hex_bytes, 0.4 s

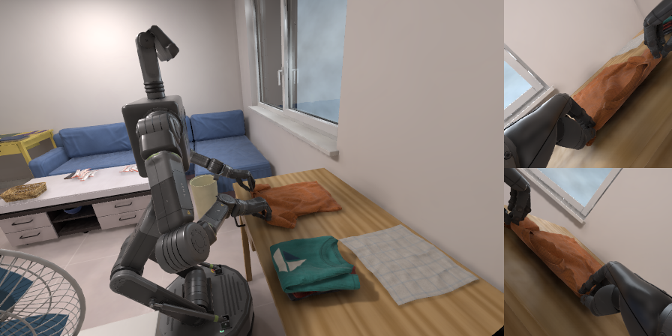R 11 569 818, 38 89 23, 76 -45 47, 0, tips 15 42 124, 25 50 125, 2 48 126, -12 47 122, -27 49 110. L -47 568 1063, 43 90 -5, -89 44 11, 0, tips 15 -39 124, 21 -50 125, 5 -49 125, -12 -47 122, -27 -49 110. Base. Camera 1362, -3 39 92, 100 7 0

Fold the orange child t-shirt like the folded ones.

8057AE843800800800FFF800800800800800800800800800800800800800800800807851849800800800FE7800800800800800800800800800800800800800800800800800800
